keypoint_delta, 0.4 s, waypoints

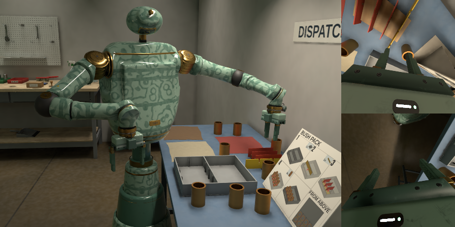R -158 478 1088, 0 100 0, 84 0 54, 110. L 488 457 1388, -4 100 -5, 45 -3 -89, 46. Base. Camera 634, 0 24 97, 100 -1 0

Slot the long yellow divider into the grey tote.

R500500500 L527519503486502512534498517 B500500500
